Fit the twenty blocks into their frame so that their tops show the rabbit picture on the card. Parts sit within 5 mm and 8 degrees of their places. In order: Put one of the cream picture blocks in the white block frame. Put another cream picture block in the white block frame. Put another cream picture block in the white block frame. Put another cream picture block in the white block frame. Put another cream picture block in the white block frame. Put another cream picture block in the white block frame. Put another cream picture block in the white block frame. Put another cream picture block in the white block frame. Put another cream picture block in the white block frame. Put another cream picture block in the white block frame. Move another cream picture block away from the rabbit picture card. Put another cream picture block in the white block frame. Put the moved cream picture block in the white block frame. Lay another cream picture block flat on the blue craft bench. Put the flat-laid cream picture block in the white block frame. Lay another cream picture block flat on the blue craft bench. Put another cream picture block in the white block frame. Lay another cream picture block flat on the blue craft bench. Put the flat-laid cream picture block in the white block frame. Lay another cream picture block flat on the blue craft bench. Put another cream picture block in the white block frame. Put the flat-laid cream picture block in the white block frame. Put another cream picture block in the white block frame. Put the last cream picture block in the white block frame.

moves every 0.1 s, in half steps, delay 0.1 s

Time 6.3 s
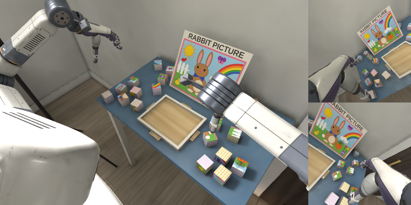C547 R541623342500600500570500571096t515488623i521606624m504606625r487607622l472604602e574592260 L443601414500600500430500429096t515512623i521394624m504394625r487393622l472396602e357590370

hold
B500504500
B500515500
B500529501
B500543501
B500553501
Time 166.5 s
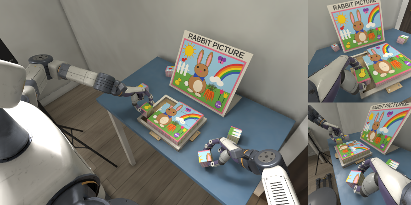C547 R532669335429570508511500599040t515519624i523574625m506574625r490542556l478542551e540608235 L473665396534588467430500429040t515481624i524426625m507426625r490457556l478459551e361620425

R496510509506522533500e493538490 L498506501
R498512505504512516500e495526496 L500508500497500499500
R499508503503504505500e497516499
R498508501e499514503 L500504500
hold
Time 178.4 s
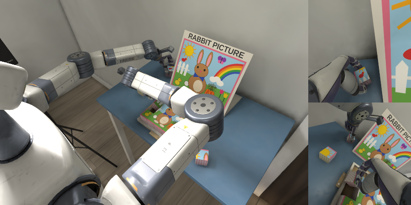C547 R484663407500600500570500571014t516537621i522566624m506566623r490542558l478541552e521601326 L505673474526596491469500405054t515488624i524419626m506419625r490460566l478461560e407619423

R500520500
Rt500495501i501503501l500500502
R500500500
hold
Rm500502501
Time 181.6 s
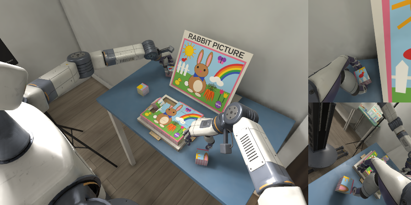C547 R526663340500600501406499533054t515512624i523581626m507581626r490540566l478539559e545605255 L505673474526596491469500405054t515488624i524419626m506419625r490460566l478461560e407619423

R508514489
R503512496
hold
R500504500
hold
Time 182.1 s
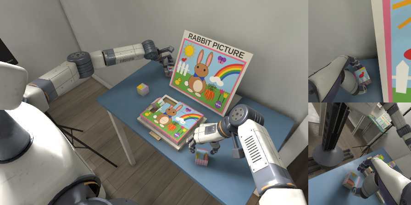C547 R527665338500600500403500525054t515512624i523581626m507581626r490540566l478539559e545606256 L505673474526596491469500405054t515488624i524419626m506419625r490460566l478461560e407619423

hold
hold
R500502500
R500506500500498500500
R502514499
R502522499
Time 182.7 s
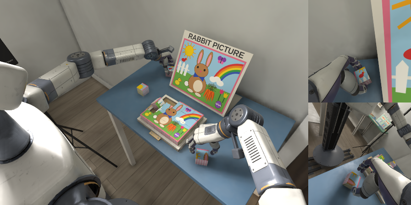C547 R527667338500600500403500524054t515512624i523581626m507581626r490540566l478539559e545607256 L505673474526596491469500405054t515488624i524419626m506419625r490460566l478461560e407619423

R502528499
R500528500
R500520500
R500512500
hold
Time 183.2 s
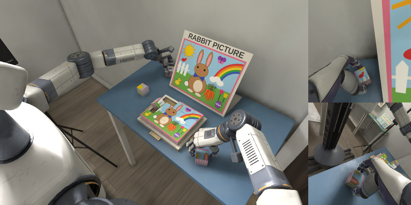C547 R528672338500600500403500524054t515512624i523581626m507581626r490540566l478539559e545609257 L505673474526596491469500405054t515488624i524419626m506419625r490460566l478461560e407619423

hold
hold
Rt500505501i500495500m500494500
hold
Rt500505500i500495500m500494500
Rt500504500i500495500m500495500
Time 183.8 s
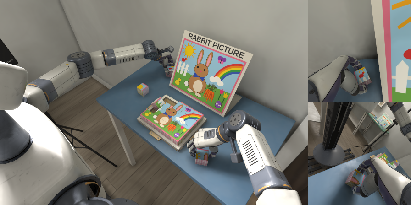C547 R528672338500600500403500524045t515517625i523576626m507576626r490540566l478539559e545609257 L505673474526596491469500405054t515488624i524419626m506419625r490460566l478461560e407619423

Rt500505500i500495500
Rt500504499i500498500m500497499
Rt501513498i500496499m499495498r500500498l500500498
Rt501520495i499492498m499491496r500500497l501500497
Rt501520496i499491498
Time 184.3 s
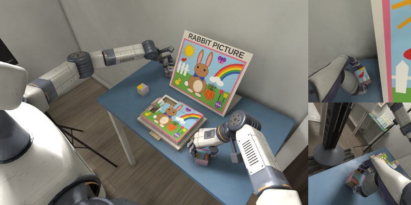C547 R528672338500600500403500524041t515518625i524574626m506574625r490541565l478539558e545609257 L505673474526596491469500405054t515488624i524419626m506419625r490460566l478461560e407619423

Rt501521495i499489498m500489497r500500497l501501497
Rr499500497
Rl500500498
R500496500r500500497l500500498
R500488500
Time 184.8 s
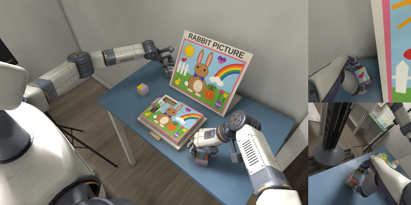C547 R528672338500600500403500524040t515519624i524574625m507574625r490540560l479540554e545609257 L505673474526596491469500405054t515488624i524419626m506419625r490460566l478461560e407619423

R499472503r500501497l500501498e501484502
R496448509500502500500e502474504
R491436530500506500500e503472519
R481436558500512500500r500501499l500501499e505474543
R471448590500518500500
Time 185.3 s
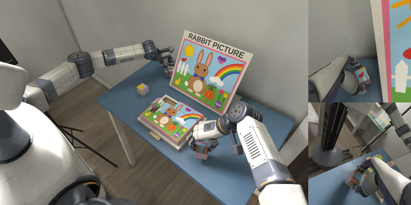C547 R526661343500600500404500528040t515519624i524574625m507574625r490541557l478541552e545604260 L505673474526596491469500405054t515488624i524419626m506419625r490460566l478461560e407619423

R462470615500522500500
R457486632500526500500r500501499
R455496637500526500500e489496612
R455500637500526500500e479492613
R453500638502528499500e471494617
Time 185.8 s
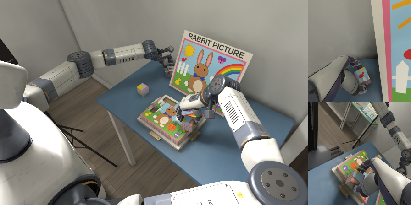C547 R517656371500600499411500545040t515519624i524574625m507574625r490543556l478541551e544603280 L505673474526596491469500405054t515488624i524419626m506419625r490460566l478461560e407619423

R453502638502528499500e462494613
R454500640502528499500e453498613
R457502629502526499500e447498610
R461502618502524499500e444496595
R472508592502520499500
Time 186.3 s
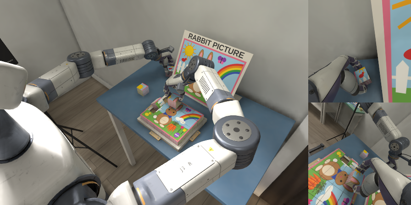C547 R505657403499600499423500564040t515519624i524574625m507574625r490543556l478541551e534602308 L505673474526596491469500405054t515488624i524419626m506419625r490460566l478461560e407619423

R481518562502512499500
R492532532502506499500
R498542513
R502540504
R500528500
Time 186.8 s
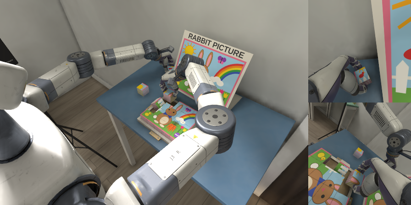C547 R502664415500600499428500570040t515519624i524574625m507574625r490543556l478541551e526606320 L505673474526596491469500405054t515488624i524419626m506419625r490460566l478461560e407619423

R500514500
hold
hold
hold
R497502490500502500500
R493504483498502501500
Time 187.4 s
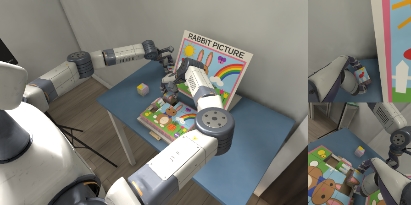C547 R502666415500600500428500570040t515519624i524574625m507574625r490543556l478541551e526607319 L505673474526596491469500405054t515488624i524419626m506419625r490460566l478461560e407619423

R491504482
R491502487
R496502493498500501500
R499504498
R501510502
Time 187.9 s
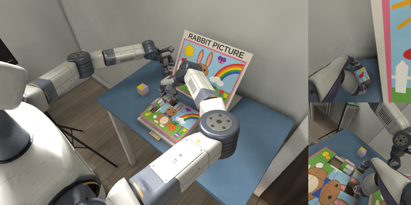C547 R500667412499600499429501570040t514519624i524574625m507574625r490543556l478541551e528607317 L505673474526596491469500405054t515488624i524419626m506419625r490460566l478461560e407619423

R501514502
R500516500
R500516500
R500514500t503521496e499502498
R500512500
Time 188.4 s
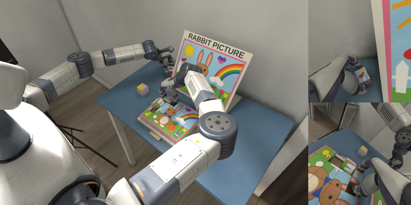C547 R500670412499600498429501570040t514519624i524574625m507574625r490543556l478541551e527609318 L505673474526596491469500405054t515488624i524419626m506419625r490460566l478461560e407619423

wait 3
Rt502516497i499492499m500492498
Rt501505499i500497499m500497499
Rt500499500i500501500m500501500
Rt500497500i500503500m500503500
Rt500496500i500505500m500505500
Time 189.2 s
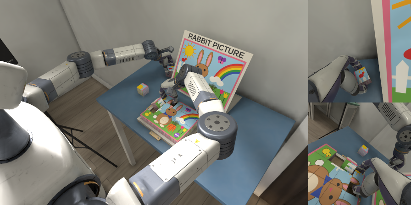C547 R500671412499600498429501570044t515516624i524575625m507575625r490543556l478541551e527609318 L505673474526596491469500405054t515488624i524419626m506419625r490460566l478461560e407619423

Rt500495500i500507500m500507500r500500503l500499501
Ri500505500r500499504l501498506
Rt500498500m500503500r500498507
Rr500499504l500499503
Rt500501500r499501503l500500502
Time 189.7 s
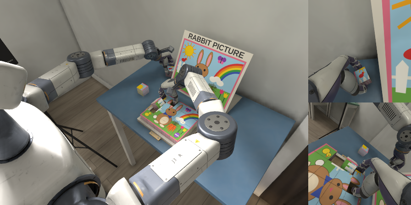C547 R500671412499600498429501570055t515512624i524581625m507581625r490541562l479539557e527609318 L505673474526596491469500405054t515488624i524419626m506419625r490460566l478461560e407619423

R500500500499500498500r500500502l500500502
R499496503490500490500r500499503
R496494505477500478500
R493490508470498469500l500500501
R492490506469498467500
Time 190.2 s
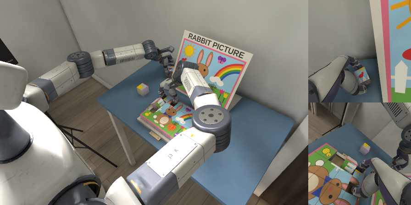C547 R500670412511598486430518569054t515513624i524581625m507582625r490540566l478539559e522604325 L505673474526596491469500405054t515488624i524419626m506419625r490460566l478461560e407619423

R504492498479500477500e462466536
R513498486
R523500479
R522502477
R517500482
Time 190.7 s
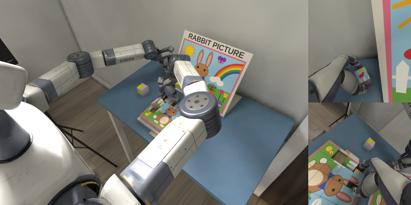C547 R503669409521595477432531567054t515513624i524581625m507582625r490540566l478539559e519600328 L505673474526596491469500405054t515488624i524419626m506419625r490460566l478461560e407619423

R511500487
R508500494
R505500497
R499498503
R492494506
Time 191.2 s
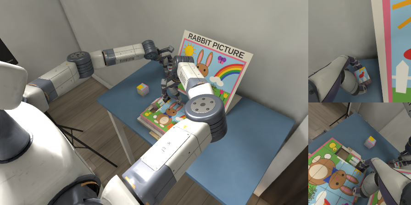C547 R505669407521595477432531567054t515513624i524581625m507582625r490540566l478539559e521599325 L505673474526596491469500405054t515488624i524419626m506419625r490460566l478461560e407619423

R490488507
R495478503
R503458494500502500500
R511436483501508502500
R528422455505520504500e545444440
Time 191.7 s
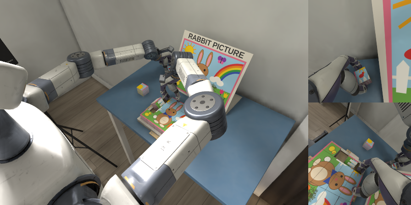C547 R505661407520595477433531568054t515513624i524581625m507582625r490540566l478539559e522595324 L505673474526596491469500405054t515488624i524419626m506419625r490460566l478461560e407619423

R543422423507530505500e566436402
R561440393511542508500e579442363
R568462376514550509500e576458340
R573484369514554509500e563472329
R572494367514554506500e546484326
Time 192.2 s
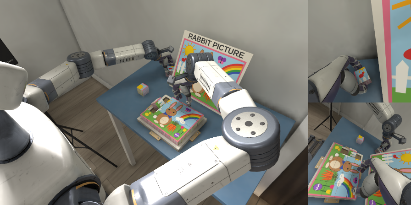C547 R519649382507598482461520590054t515513624i524581625m507582625r490540566l478539559e539583291 L505673474526596491469500405054t515488624i524419626m506419625r490460566l478461560e407619423

R570500368514552506500e528494327
R569500366515552503500e511502324
R571500365514554501500e496514326
R570498368516554501500e481526327
R562500381513548500500
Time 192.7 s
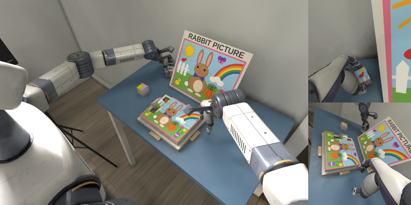C547 R536649350499600494504506600054t515513624i524581625m507582625r490540566l478539559e542585247 L505673474526596491469500405054t515488624i524419626m506419625r490460566l478461560e407619423

R551502400511540499500
R535506434505526497500
R521510466504514498500
R508510489
R504508498
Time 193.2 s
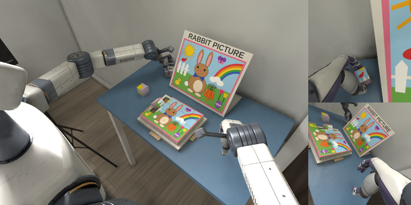C547 R544650335500600501525499597054t515513624i524581625m507582625r490540566l478539559e536592229 L505673474526596491469500405054t515488624i524419626m506419625r490460566l478461560e407619423

R500504500
hold
R500502500
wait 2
L500492500
L500482500
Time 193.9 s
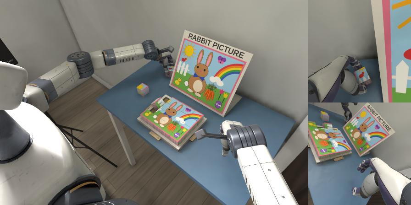C547 R544651335500600501525499597054t515513624i524581625m507582625r490540566l478539559e536592229 L505673474526596491469500405054t515488624i524419626m506419625r490460566l478461560e407619423

L500460500
L498444496
L492436481501504502500
L484446461501508506500
L470464430504514512500
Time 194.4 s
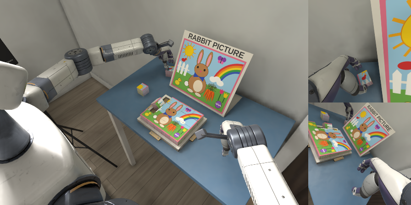C547 R544651335500600501525499597054t515513624i524581625m507582625r490540566l478539559e536592229 L504662471525596491467500405054t515488624i524419626m506419625r490460566l478461560e403614425

L462482402506520515500e445482516
L459496379507524517500e446486513
L459500368508526519500e457488509
L465500360509528518500e473492505
L470502358509528518500e492492502
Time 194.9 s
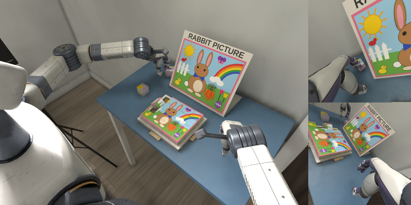C547 R544651335500600501525499597054t515513624i524581625m507582625r490540566l478539559e537592229 L494658446511599495451501413054t515488624i524419626m506419625r490460566l478461560e392611428

L476502357509528518500e511492499
L480502359509528518500e523490497
L487504373510524515500e537490494
L493508397509520513500
L497518431505512509500
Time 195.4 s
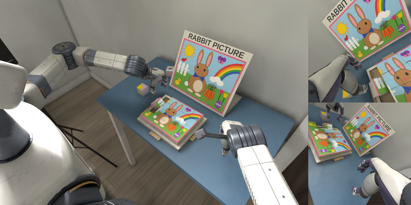C547 R544651335500600501525499597054t515513624i524581625m507582625r490540566l478539559e537591229 L489658416499600502435501424054t515488624i524419626m506419625r490460566l478461560e395609428

L500524462501508506500
L499524485
L500518496
L500508500
hold
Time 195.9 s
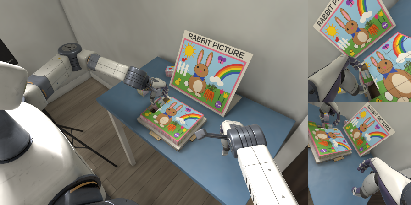C547 R544651335500600501525499597054t515513624i524581625m507582625r490540566l478539559e537592229 L488663406495600505430500428054t515488624i524419626m506419625r490460566l478461560e400611427

hold
L500504500
L500508500
L498518501502498499500
L498526501
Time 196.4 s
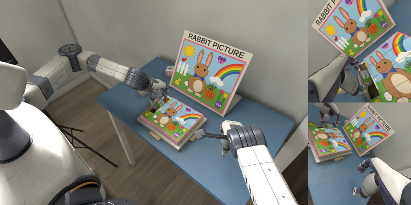C547 R544651335500600501525499597054t515513624i524581625m507582625r490540566l478539559e536592229 L488665406495600505430500428054t515488624i524419626m506419625r490460566l478461560e400612427

L498530501
L500528500
L500520500
L500514500
hold
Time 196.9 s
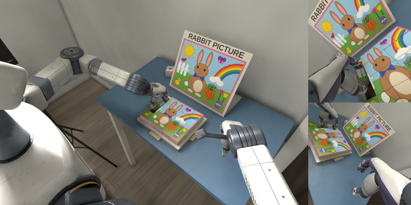C547 R544651335500600501525499597054t515513624i524581625m507582625r490540566l478539559e536592229 L488671406495600505431500428054t515488624i524419626m506419625r490460566l478461560e400615426

hold
hold
Lt500495500i500505500m500505500
Lm500510500
Lt500495500i500505500m500505500
Lt500496500i500505500m500504500
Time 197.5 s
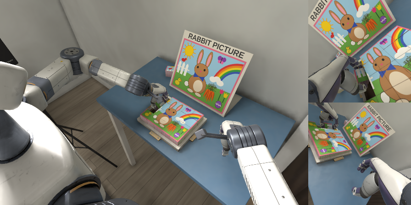C547 R544651335500600501525499597054t515513624i524581625m507582625r490540566l478539559e536592229 L488671406495600505431500428044t515484624i524423626m506425625r490460566l478461560e400615426

Lt500499500i500501500m500501500
Lt500493499i499503499m500504499r500500499l501499499
Lt501485497i499506499m500508498r500500497l501500497
Lt501480496i499509498m500510497
Lr500500497l501500497
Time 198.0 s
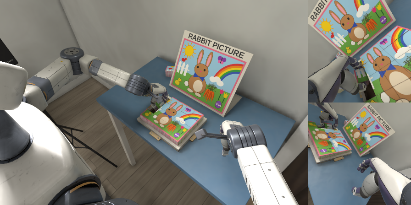C547 R544651335500600501525499597054t515513624i524581625m507582625r490540566l478539559e536592229 L488671406495600505431500428041t515481624i523426625m506426625r490460564l479461558e400615426

Lt501480496i499511498m500512497r500500497l501499497
L500500500
Lr500500497l500500498
L500498500i499509499m499511497r500499497l500500498
L500492500
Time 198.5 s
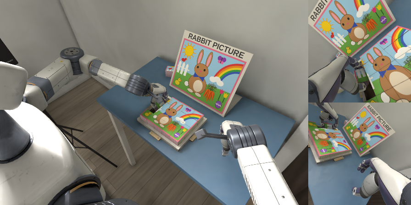C547 R544651335500600501525499597054t515513624i524581625m507582625r490540566l478539559e536592229 L488671406495600505431500428040t515481624i524427625m507427625r490460560l479460554e400615426

L500486500497500499500r500499498l500499498
L496476502491500491500
L493472504484500483500r500499498
L488478507471500470500e421504513
L483488511461502460500r500499499l500499499e392516510
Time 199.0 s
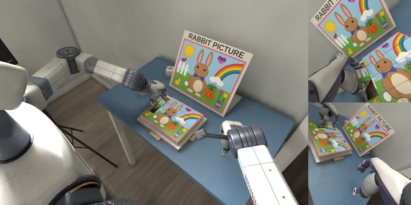C547 R544651335500600501525499597054t515513624i524581625m507582625r490540566l478539559e536592229 L488666406502600498431500428040t515481624i523427626m506427625r490459557l479459552e396614427

L481498515451502451500e372530502
L480504513448502448500r499499499e374536492
L481504512452500453500e396526487
L485504510463500461500e420520486
L492506506475500475500
